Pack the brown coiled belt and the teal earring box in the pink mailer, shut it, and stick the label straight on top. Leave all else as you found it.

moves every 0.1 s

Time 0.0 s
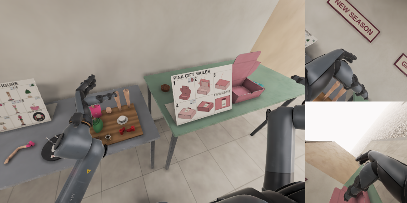C543 R648561343522503598597503478096t517487622i529606624m506607625r482607621e582618242 L451568344557502582580524445096t517513622i529394624m506393625r482393621e423621219

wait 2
Lr501511502
Lr504542495
Lr505563468
Lr504551450
Lr501524457
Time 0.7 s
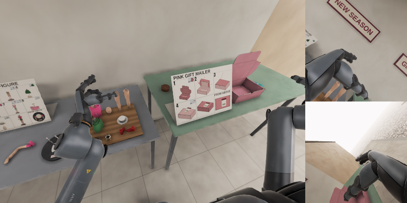C543 R648561343522503598597503478096t517487622i529606624m506607625r482607621e582618242 L451568344557502582580524445096t517513622i529394624m506393625r487456592e423621219

hold
Lr500501493
Lr500499495
L487498500
L468495500
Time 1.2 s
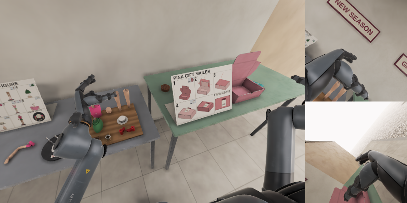C543 R648561343522503598597503478096t517487622i529606624m506607625r482607621e582618242 L449567344556502583580524445096t517513622i529394624m506393625r487460568e422621218

L455493500t500499500i500501500m500501500e466486493
L451492500e464483492
L451491500t500496501i500502500m500503500r500500499e467482491
L453492501t500498501i500501501e471481491
L452492501i500500501m500501500e472480491
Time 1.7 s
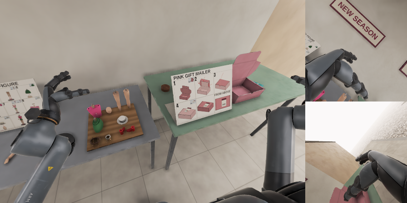C543 R648561343522503598597503478096t517487622i529606624m506607625r482607621e582618242 L424563344557502582579524444096t517510623i529396624m506396625r487460567e404612214

L452493500t500499500i500501501m500501500e475480491
L451492500t500501500i500501500m500499500e476479491
L452492500t500499500i500501500m500501500e478477492
L453492500t500501500i500499500m500501500e479477493
L452492501t500498500i500501500m500502500e480477494
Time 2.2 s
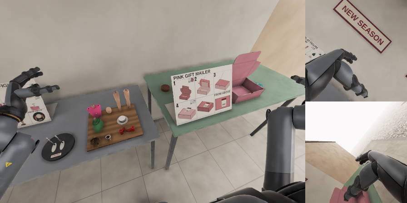C543 R648561343522503598597503478096t517487622i529606624m506607625r482607621e582618242 L398559345557502582579524444096t517510623i529397624m506396625r487460566e391599209

L452493501t499500500i500500501m500501500e482477496
L452493500t500499500i500501500m500501500e484476497
L452492500m500499500e485475499
L453492500e485475501
L466494500i500497499
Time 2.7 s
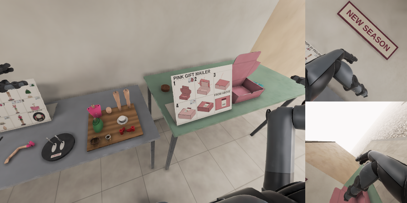C543 R648561343522503598597503478096t517487622i529606624m506607625r482607621e582618242 L372555345557502582579524444093t517509623i528402626m506397625r487460566e381585208

L484498500t500501500
hold
Lm500501500
L501499500
hold
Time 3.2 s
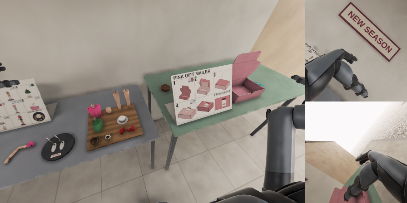C543 R648561343522503598597503478096t517487622i529606624m506607625r482607621e582618242 L368554345557502582580524445095t517510623i528400625m506397625r487460566e380583208

B500500499
B500500494
B500500484
B500500471
R501500499 L502500501 B500500459
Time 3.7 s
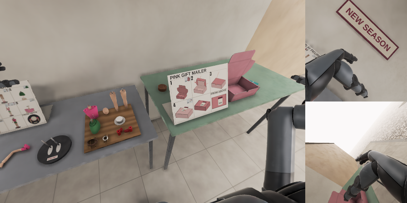C543 R648560343522503597597503478096t517487622i529606624m506607625r482607621e583618242 L368554345557502582580524445095t517510623i528400625m506397625r487460566e380583208

R502500499 L502500502 B500500450
B500500442
R501500499 B500500435
L501500500 B500500430
B500500425
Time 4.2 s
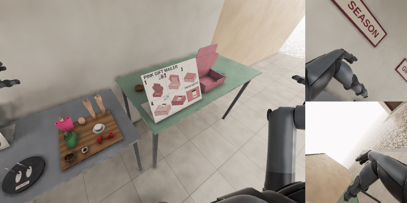C543 R648560342522503597597503478096t517487622i529606624m506607625r482607621e583618241 L368554345557502582580524445095t517510623i528400625m506397625r487460566e380583209

B500500421
R501501499 L501499501 B500500418
B500500419
B500500421
R500499500 B500500425
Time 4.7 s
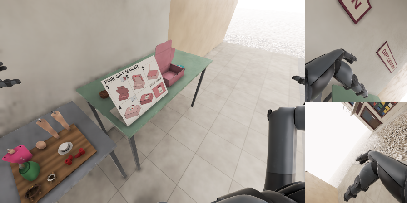C543 R648561342522503598597503478096t517487622i529606623m506607625r482607621e582618241 L369554346557502582580524445095t517510623i528400625m506397625r487460566e380583209

B500500430
L499500499 B500500436
R499500500 B500500444
B500500452
R499500501 B500500462
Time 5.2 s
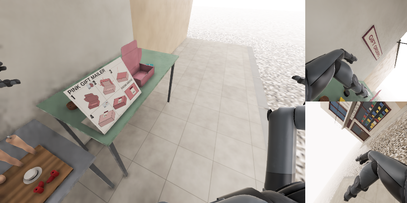C543 R648561342522503598598503478096t517487622i529606623m506607625r482607621e582618241 L368554345557502582580524445095t517510623i528400625m506397625r487460566e380583209

L499500499 B500500472
B500500483
R499499501 L498500498
hold
R499500500
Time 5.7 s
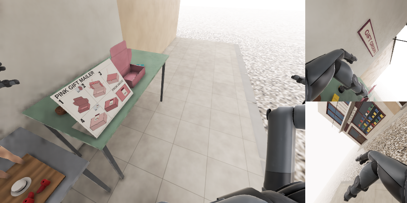C543 R648560343522503598598503478096t517487622i529606623m506607625r482607621e582618242 L368554345557502582580524445095t517510623i528400625m506397625r487460566e380583208

hold
L501500500
hold
hold
L498503501499500500500
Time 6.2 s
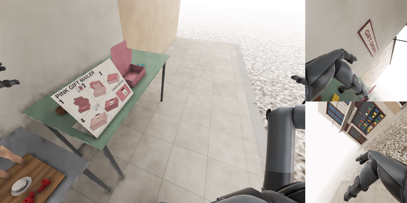C543 R648561343522503598597503478096t517487622i529606623m506607625r482607621e582618242 L368554345557502582580524445095t517510623i528400625m506397625r487460566e380583208

L491517508494498502500
L484532516488496504500
L480539520486496505500
L480540521485496505500
L481541520485495505500
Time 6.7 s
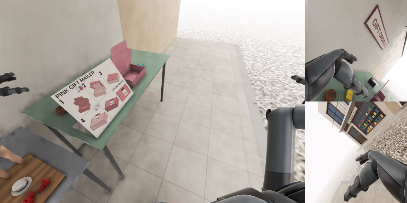C543 R648561343522503598597503478096t517487622i529606623m506607625r482607621e582618242 L360571353552522583581518445095t517510623i528400625m506397625r487460566e376575214

L481540519485495505500
L483541518485495505500
L484542518484495505500
L486544518484495505500
L487543517484495505500
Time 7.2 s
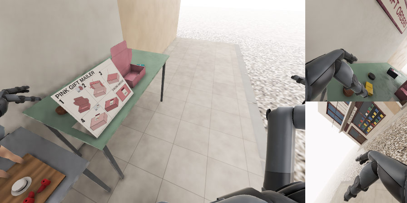C543 R648561343522503598597503478096t517487622i529606623m506607625r482607621e582618242 L351594364542548577584511448095t517510623i528400625m506397625r487460566e373567227

L489545516484495505500e500488533
L491545516484495506500
L492546517484495506500
L493547517484495505500
L493547517484495505500
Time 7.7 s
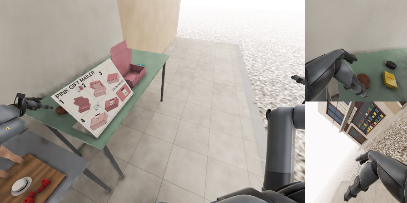C543 R648560343522503597597503478096t517487622i529606623m506607625r482607621e582618242 L345620372530572562588504453094t517510623i528400625m506397625r487460566e376565246

L494543516485496505500
L497527510490497503500
hold
L501501500
hold
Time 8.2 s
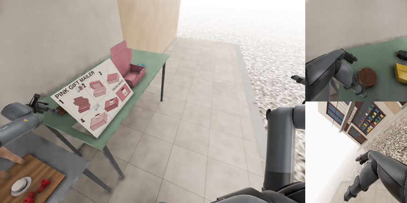C543 R648561343522503598597503478096t517487622i529606623m506607625r482607621e582618242 L343632376524582552590502456094t517510623i528400625m506397625r487460566e381567258

L501501502t500499500i500498499m500501500
L505506510
L509512518t500498501i500499499m500502500
L510516521
L508515519t500497501m500503500
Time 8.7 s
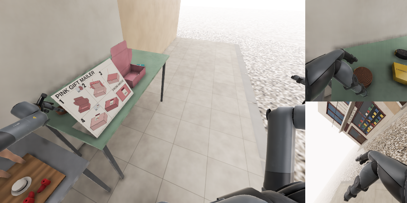C543 R648561343522503598597503478096t517487622i529606623m506607625r482607621e582618242 L346637382524582552590501456090t517508623i528403626m506399624r487460566e386571265

L506514513500500501500t500495501m500501500
L504515508t500490502i500498500m500503501r500500498
L501516504t500498499i500499498m500503500r500500501
L500515501t500501499r500500501
L500509500i500500499
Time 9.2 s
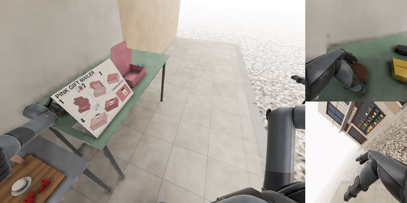C543 R648561343522503598597503478096t517487622i529606623m506607625r482607621e582618242 L348645387524582552590502456082t517502624i528404625m506403625r487460567e396577273

hold
Lm500499500
Lt500497500i500502500m500503500
Lt500491500i499508500m500509500
Lt500488500i499511500m500513501
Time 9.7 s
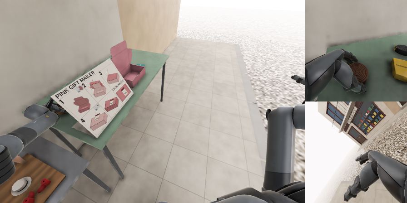C543 R648561343522503598597503478096t517487622i529606623m506607625r482607621e582618242 L348645387523582552590503456074t517498624i528408625m506407624r487460567e396578274

Lt500490500i499510500
Lt500498500i500499500m500502500
L501503499t501491500i500501500m500503499r500500498
Lt501483500i500506500m500507499r500500497
Lt501480499i499509500m500509499
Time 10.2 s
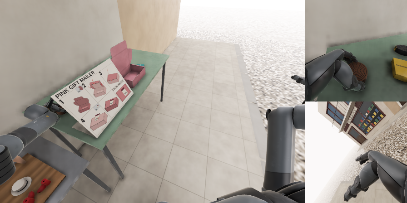C543 R648561343522503598597503478096t517487622i529606623m506607625r482607621e582618242 L347645387523582553590503456065t517493624i527411625m506410624r487460565e396578274

L500501499t501480499i499511500m500512499r500500497
L500496499r500500497
L501489499r500500497
L500478500t501480498r500500497e482484489
L500471500e482480489
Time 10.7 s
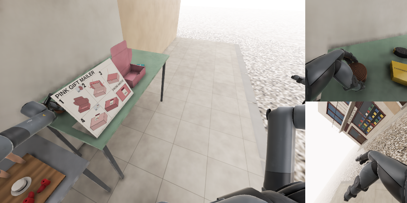C543 R648560343522503598597503478096t517487622i529606623m506607625r482607621e582618242 L348639387523582552590502456064t516493624i527412625m506411624r487460560e392574271

L500467499r500499497e482479488
L501467499e484480489
L500478500
Lt502480498r500499499
hold
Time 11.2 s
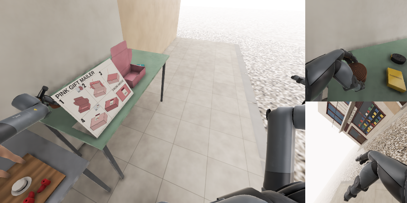C543 R648561343522503598597503478096t517487622i529606623m506607625r482607621e582618242 L348629386523582552590502456064t516492624i527413625m506411624r487458557e386567267

hold
L506480489
L511460478
L512451473
L514452473
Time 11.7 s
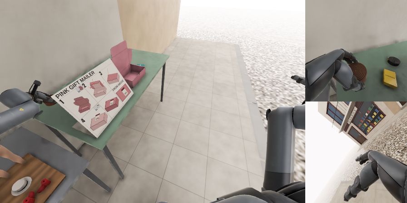C543 R648560343522502598597503478096t517487622i529606623m506607625r482607621e582618242 L352613378523582553590503457064t517492624i527412625m506411624r487458557e378559256

Re500500501 L514453475e485466467
L513453475
L513453474
L514452473
L513453474
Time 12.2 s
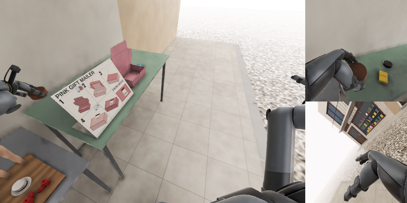C543 R648560343522502598597503478096t517487622i529606623m506607625r482607621e582618242 L359588364523582553590503457064t517492624i527412625m506411624r487458557e372543238

L513453475
L513453475
L514452475
L513453474
L513452474
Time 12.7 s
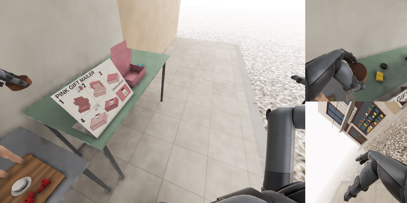C543 R648561343522503598597503478096t517487622i529606623m506607625r482607621e582618242 L366563350523582553590503456064t517492624i527412625m506411624r487458557e374530223

L513453474
L513455476
L508472485
L503489495
hold
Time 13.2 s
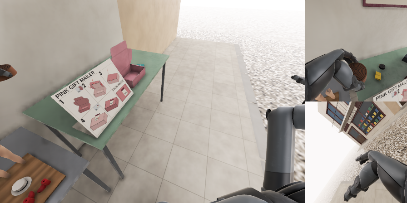C543 R648561343522503598597503478096t517487622i529606623m506607625r482607621e582618242 L370548342523582552590502456064t517492624i527412625m506411624r487458557e376525215

hold
hold
hold
hold
L500499499
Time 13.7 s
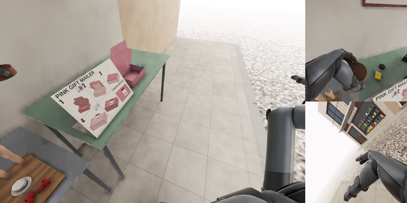C543 R648561343522503598597503478096t517487622i529606623m506607625r482607621e582618242 L370548342523582552590502456064t517492624i527412625m506411624r487458557e376525215

hold
hold
hold
L501499500 B500500497
B500500489
B500500476
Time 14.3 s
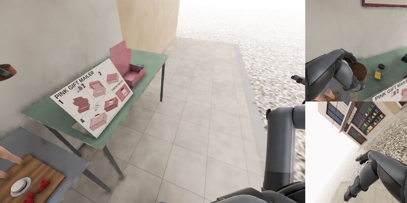C543 R648560343522503598597503478096t517487622i529606623m506607625r482607621e582618242 L370548342524582552590502456064t517492624i527412625m506411624r487458557e377525215

R501500499 B500500462
R502501499 L502499501 B500500451
R502501499 L502499501 B500500441
B500500433
R501500499 L501500501 B500500429
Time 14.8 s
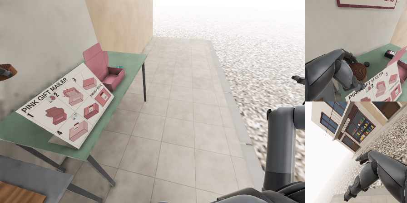C543 R648561342522503597597503478096t517487622i529606623m506607625r482607621e582618242 L371548342524582552590502456064t517492624i527412625m506411624r487458557e376525215

B500500424
R501500499 B500500422
B500500422
B500500424
B500500430
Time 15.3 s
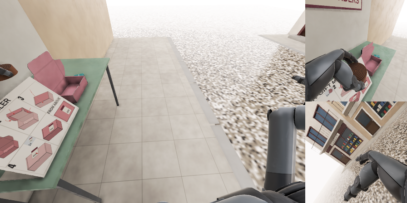C543 R648561342522503598597503478096t517487622i529606623m506607625r482607621e582618241 L371548343524582552590502456064t517492624i527412625m506411624r487458557e376525216

L500499499 B500500436
B500500445
R499499500 L499499499 B500500455
R499499501 B500500467
L499500498 B500500479
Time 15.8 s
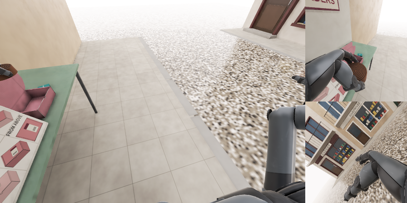C543 R648560342522503598598503478096t517487622i529606623m506607625r482607621e582618242 L371548342523582552590502456064t517492624i527412625m506411624r487458557e376525215

R499500501 L499500498 B500500491
R498500501 L498500498 B502500498
B506500501
B512500501
B517500501
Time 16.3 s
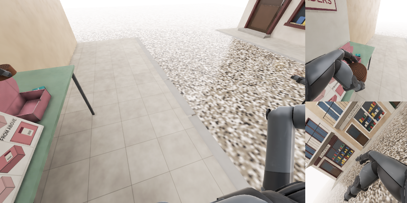C543 R648560343522502598597503478096t517487622i529606623m506607625r482607621e582618243 L370548342523582552590502456064t517492624i527412625m506411624r487458557e376525216

R500501502 B522500500
B526500500
B531500500
B536500500
Lt503480499r500499499 B540500500
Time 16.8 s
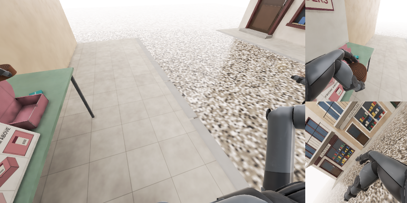C543 R648560343522502598597503478096t517487622i529606623m506607625r482607621e582618243 L370548342523582552590502456064t517492624i527412625m506411624r487458557e376525216

B544500500
B548500500
B551500500
B555500500
B559500500
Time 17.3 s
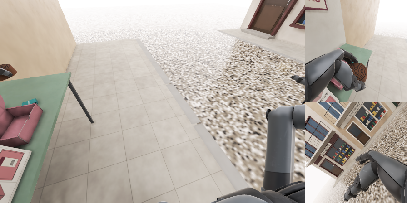C543 R648560343522502598597503478096t517487622i529606623m506607625r482607621e582618242 L370548342523582552590502456064t518493624i527412625m506411624r486457556e376525215

B562500501
B564500501
B567500500
Lt500480498 B569500500
B571500500
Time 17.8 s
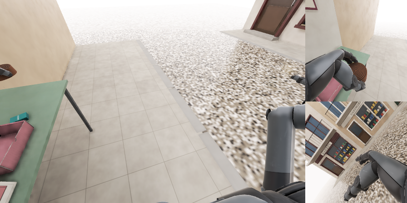C543 R648560343522502598597503478096t517487622i529606623m506607625r482607621e582618242 L370548342523582552590502456064t518493624i527412625m506411624r486457556e376525215

B572500501
B574500500
B575500500
B575500500
B575500501
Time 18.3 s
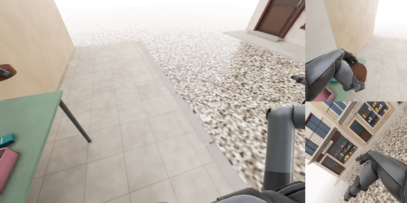C544 R648561343522503598597503478096t517487622i529606623m506607625r482607621e582618242 L370548342523582552590502456064t517493624i527413625m506411624r486457556e377525215

B575500501
B574500500
B575500500
B572500500
B570500500
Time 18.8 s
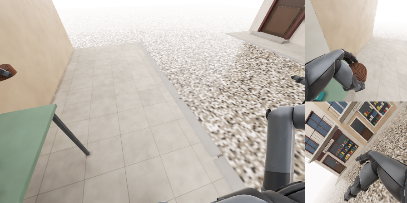C544 R648561343522503598597503478096t517487622i529606623m506607625r482607621e582618241 L370548342524582552590502456064t517493624i527413625m506411624r486457556e377525214

B570500500
B568500501
B565500501
B562500500
B559500500
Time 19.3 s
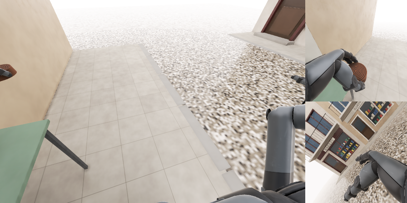C544 R648561343522503598597503478096t517487622i529606623m506607625r482607621e582618242 L370548342524582552590502456064t517493624i527413625m506411624r486457556e377525215

B556500500
B553500500
B549500500
B545500500
B540500500
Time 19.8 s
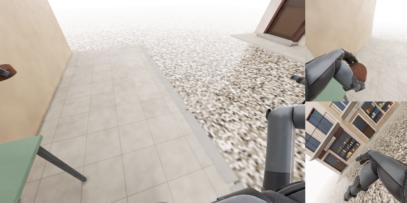C544 R648561343522503598597503478096t517487622i529606623m506607625r482607621e582618242 L370548342524582552590502456064t517493624i527413625m506411624r486457556e377525215

B536500500
B531500501
B527500501
B522500500
B517500500
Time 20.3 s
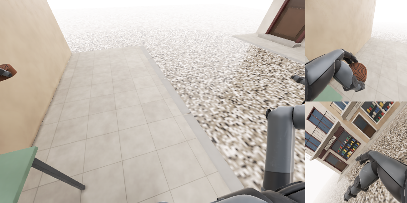C544 R648561343522503597597503478096t517487622i529606623m506607625r482607621e582618242 L370548342524582552590502456064t517493624i527413625m506411624r486457556e377525215

B512500500
B507500500
hold
B500500504
B500500510
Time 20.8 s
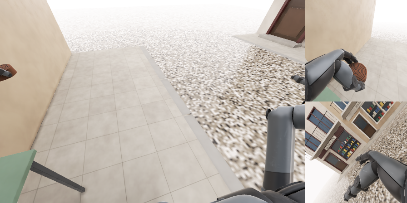C543 R648561343522503598597503478096t517487622i529606623m506607625r482607621e582618242 L370548342523582552590502456064t517493624i527413625m506411624r486457556e376525215

B500500518
B500500526
R499499501 L499500499 B500500532
B500500538
B500500543
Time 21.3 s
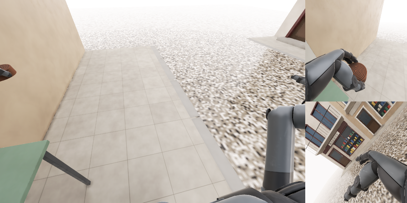C543 R648560343522503598597503478096t517487622i529606623m506607625r482607621e582618242 L370548342523582552590502456064t517493624i527413625m506411624r486457556e377524215

R500500500 B500500548
B500500553
R499500501 L499500499 B500500558
B500500564
L499499499 B500500569
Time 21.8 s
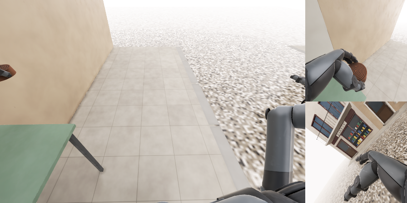C543 R647561343522503598598503478096t517487622i529606623m506607625r482607621e582618242 L370548342523582552590502456064t517493624i527413625m506411624r486457556e377524214

B500500573
B500500576
Lt503480499i500509500 B500500578
R500500500 B500500581
L500500499 B500500583
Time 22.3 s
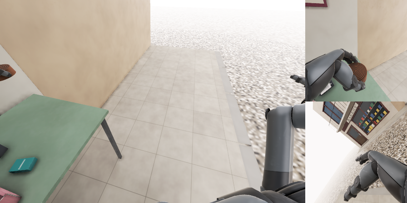C543 R647561343522503598597503478096t517487622i529606623m506607625r482607621e582618243 L370548342524582552590502456064t518493624i527412625m506411624r486457556e377524214

B500500584
B500500586
L500499499 B500500587
Lt500480498i500509500m499511499 B500500586
B500500585
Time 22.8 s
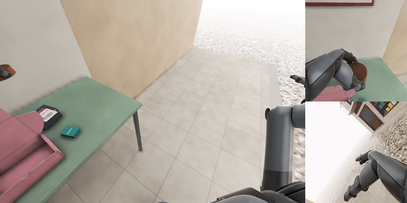C543 R647560343522503598597503478096t517487622i529606623m506607625r482607621e582618243 L370548341524582552590502456064t518493624i527412625m506411624r486457556e377524214

B500500585
B500500584
B500500581
B500500577
B500500575
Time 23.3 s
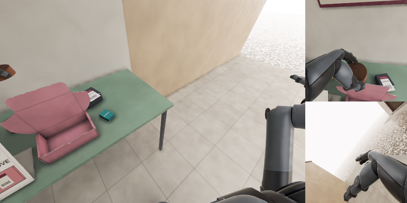C543 R647560343522503598597503478096t517487622i529606623m506607625r482607621e582618243 L370548341524582552590502456064t517493624i527413625m506411624r486457556e377524214

B500500571
B500500567
R500500499 B500500562
L501499500 B500500556
L501499501 B500500551
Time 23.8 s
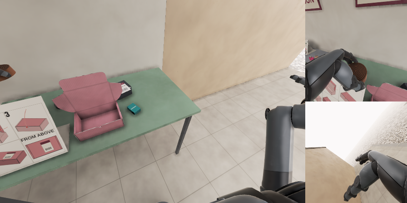C543 R647560343522503597597503478096t517487622i529606623m506607625r482607621e582618243 L370548341524582552590502456064t517493624i527413625m506411624r486457556e377524214

B500500546
R501500499 B500500540
R501500499 L501500500 B500500534
B500500528
B500500521
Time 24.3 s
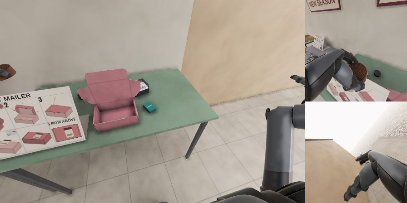C543 R647560343522503597597503478096t517487622i529606623m506607625r482607621e582618243 L370548342524582552590502456064t517493624i527413625m506411624r486457556e377524215

B500500515
R501500499 L502500501 B500500508
hold
R501500499
L500499500
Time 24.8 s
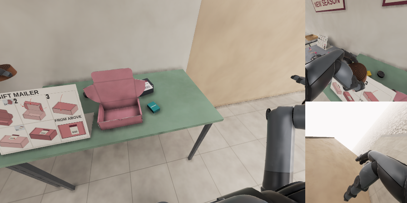C543 R648560343522503597597503478096t517487622i529606623m506607625r482607621e582618242 L370548342523582552590502456064t517493624i527413625m506411624r486457556e377525215

hold
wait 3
Rr501494501
Rr503467498
Rr505439475
Rr504445454
